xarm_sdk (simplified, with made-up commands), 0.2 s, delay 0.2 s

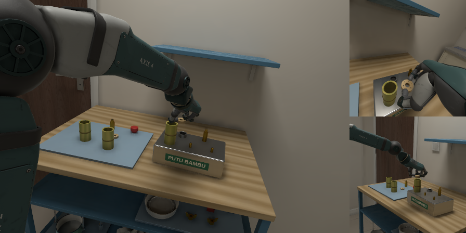R 632 29 182, 26 41 -88, 84 -55 0, 15, tips 17 25 107, 17 67 108, 6 45 63. Camera 39 -225 458, 84 39 -37, 46 -88 12
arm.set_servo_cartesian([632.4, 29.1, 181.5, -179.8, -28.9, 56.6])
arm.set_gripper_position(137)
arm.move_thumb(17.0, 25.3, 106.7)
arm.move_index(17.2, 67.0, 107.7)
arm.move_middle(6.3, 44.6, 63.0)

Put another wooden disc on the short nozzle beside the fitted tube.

arm.set_servo_cartesian([666.8, -6.2, 138.4, -180.0, -29.0, 53.5])
arm.set_gripper_position(4)
arm.move_thumb(17.0, 31.7, 104.0)
arm.move_index(18.6, 58.8, 104.4)
arm.move_middle(6.3, 44.7, 63.0)
